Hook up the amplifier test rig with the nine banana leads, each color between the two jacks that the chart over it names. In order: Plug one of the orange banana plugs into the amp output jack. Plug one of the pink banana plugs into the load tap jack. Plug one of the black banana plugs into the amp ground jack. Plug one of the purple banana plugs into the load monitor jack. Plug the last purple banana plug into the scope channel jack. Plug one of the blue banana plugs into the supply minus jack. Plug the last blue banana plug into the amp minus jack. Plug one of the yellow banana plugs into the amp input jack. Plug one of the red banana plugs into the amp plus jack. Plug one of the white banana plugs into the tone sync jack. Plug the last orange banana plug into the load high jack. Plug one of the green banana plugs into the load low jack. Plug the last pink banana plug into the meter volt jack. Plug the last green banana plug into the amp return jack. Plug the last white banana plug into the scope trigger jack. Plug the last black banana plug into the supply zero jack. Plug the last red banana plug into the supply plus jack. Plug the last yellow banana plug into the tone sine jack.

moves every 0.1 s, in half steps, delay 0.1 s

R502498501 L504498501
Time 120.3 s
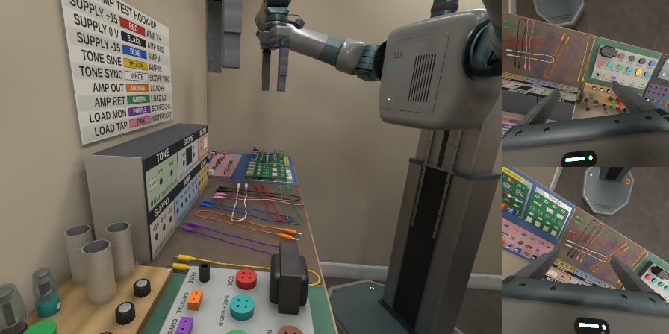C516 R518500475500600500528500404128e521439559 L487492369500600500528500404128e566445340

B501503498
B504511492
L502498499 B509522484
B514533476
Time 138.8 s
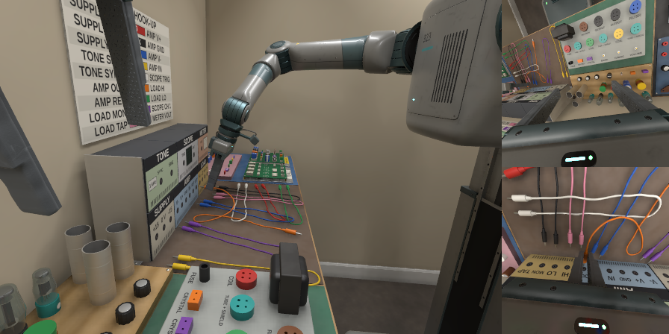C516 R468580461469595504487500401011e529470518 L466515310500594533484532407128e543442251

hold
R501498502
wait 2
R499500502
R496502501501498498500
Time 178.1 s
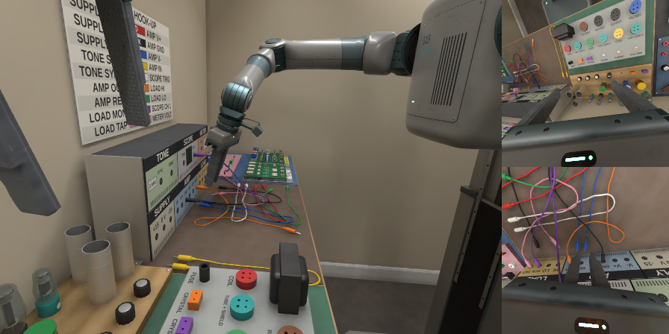C516 R471570445471595512464500407021e522469509 L465515310500594533484532407128e543442251

R498512501
R501506502
hold
hold
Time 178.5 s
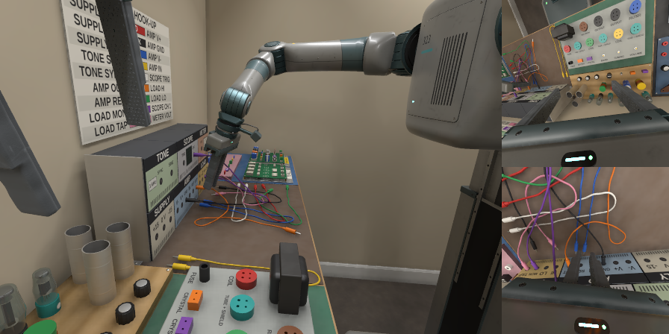C516 R470573445471595512464500407021e522472508 L466515310500594533484533407128e543442251

hold
R496518505
R490538508
R485562510
R482570512e494544484
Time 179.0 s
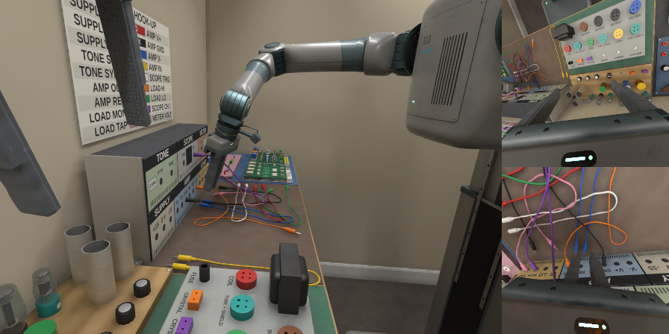C516 R470575446471595512464500407021e522473508 L466515310500594533484533407128e543442251

R487566509e494542484
R490554506e495534486
R495538503e496524491
R497524503
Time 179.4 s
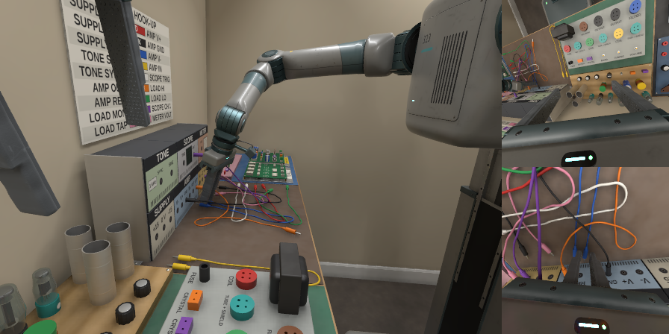C516 R467586447471595512464500407021e521480506 L465515310500594533484532407128e543442251

R499514504
R499508502
hold
hold
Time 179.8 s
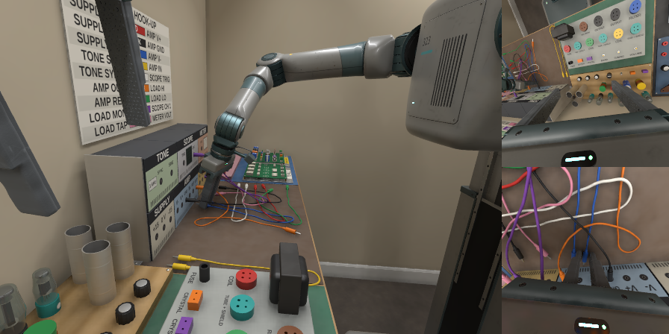C516 R466590447471595512464500407021e520482505 L466515310500594533484533407128e543443251

hold
hold
R501498502498500499479
hold
hold
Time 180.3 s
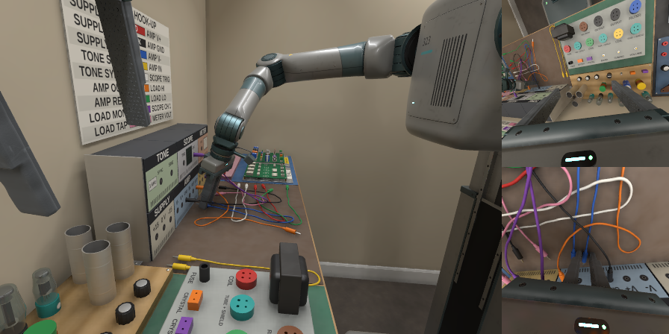C516 R466590447471595511464500407019e520482505 L466515310500594533484533407128e543443251

R503500503500500500500
R506488500
R513468497
R519442484500498500500
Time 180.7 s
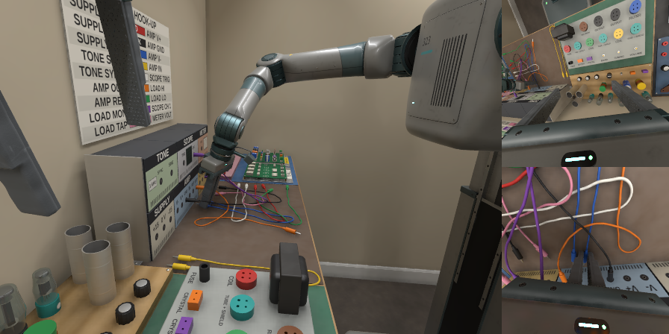C516 R467590447471595511464500407010e521482505 L466515310500594533484533407128e543443251

R524418465500494500500
R521412437500490500500
R516424411500484500500
R506452390500480500500
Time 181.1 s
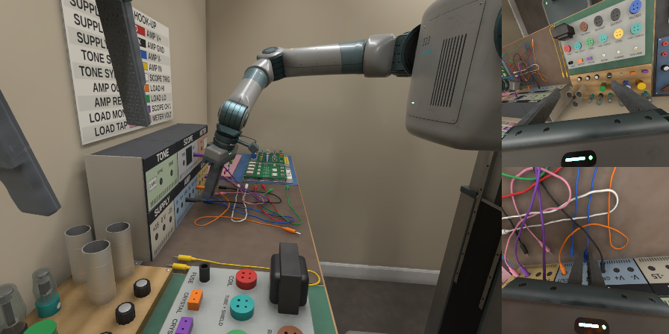C516 R469579443470595510466500406010e520476505 L466515310500594533484532407128e543443251

R495482376500478500500
R486506372500476500500
R479524372500476500500e464526390
R479530382498476501500e470530396
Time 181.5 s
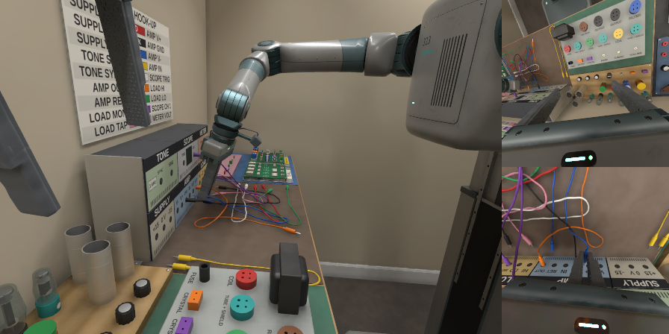C516 R469574424470595507477500403010e514474492 L466515310500594533484533407128e543443251

R478528399498480501500
R481522424498486501500
R482514452498490501500
R488506474
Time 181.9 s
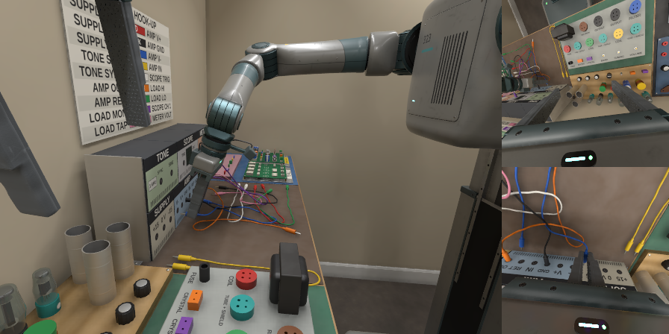C516 R464579407469595504489500401010e510478477 L466515310500594533484533407128e543442251

R492502490
hold
hold
R500498500
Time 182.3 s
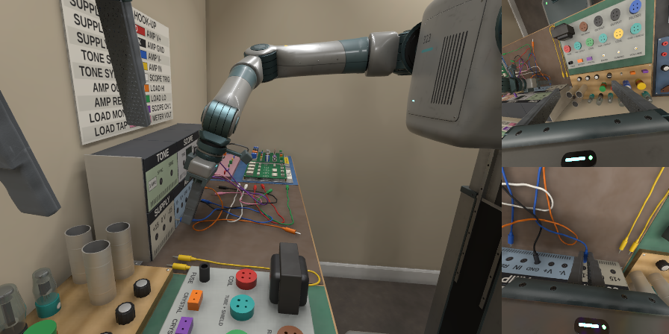C516 R463580403469595502491500400010e509479474 L466515310500594533484532407128e543442251

hold
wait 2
R499498502501500504500
R495498503500500506500
R491498504500500506500
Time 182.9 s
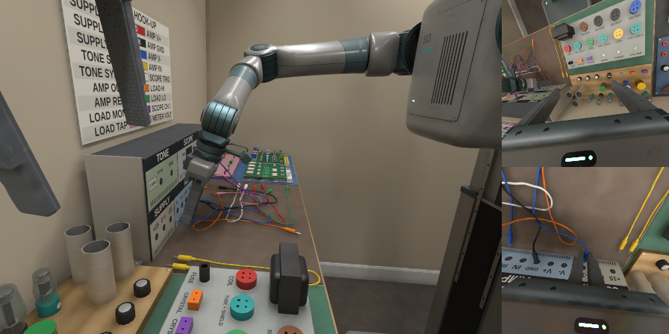C516 R462580403469595502491500400010e509479474 L466515310500594533484533407128e543442251

R484498504
R480498505
R476498504
R472498503
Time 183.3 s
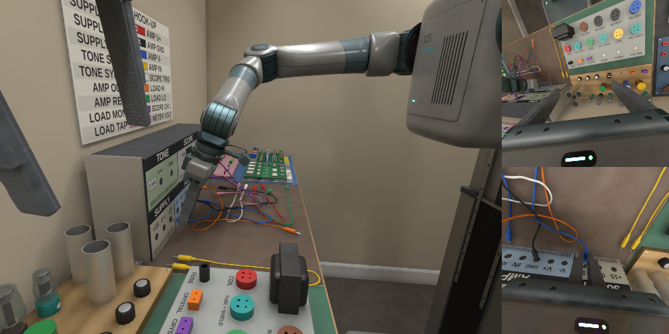C516 R460580403466594503491500400010e509479474 L466515310500594533484533407128e543442251

R470498504
R470498504
R470498504
R474498505
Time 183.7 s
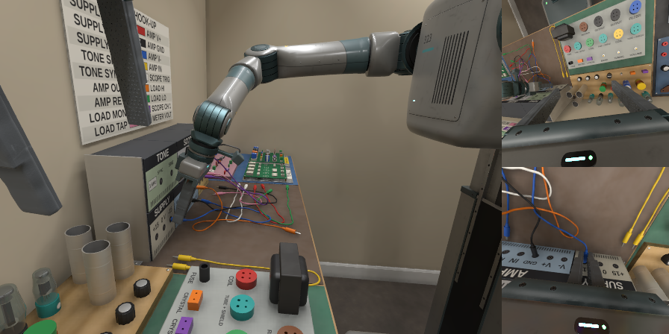C516 R456580404467594503491500400010e509480473 L466515310500594533484532407128e543442251

R480498505
R491498504
R503498503
R506498502
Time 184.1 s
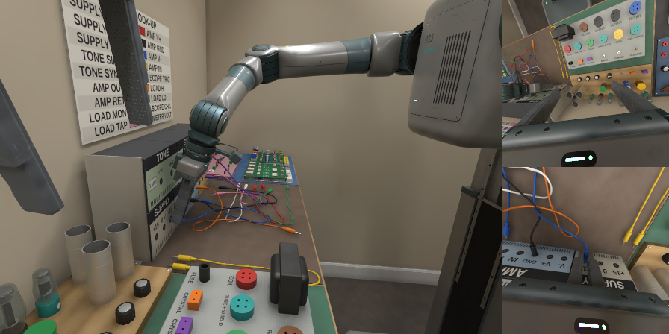C516 R456580404469595503492500400010e509480472 L466515310500594533484533407128e542442252

hold
hold
hold
hold
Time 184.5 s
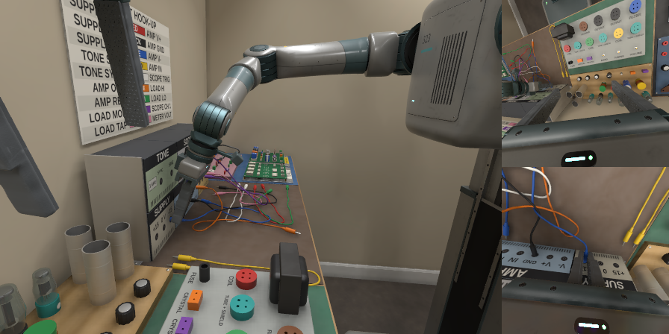C516 R456580404466594503491500400010e509480473 L465515310500594533484533407128e542442251

hold
R504498501500500500510
hold
hold
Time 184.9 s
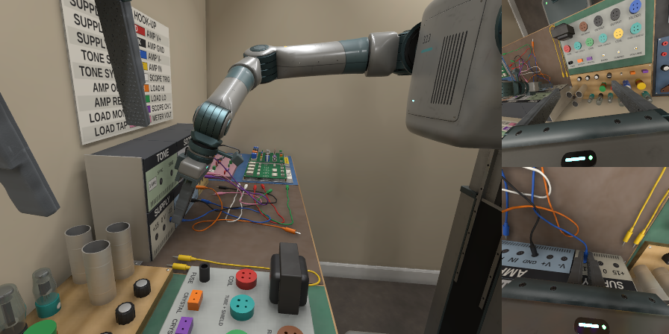C516 R456580404466594503491500400019e509480473 L465515310500594533484533407128e543442251

hold
R505486504
R513466506500502500500
R521452522500510500500
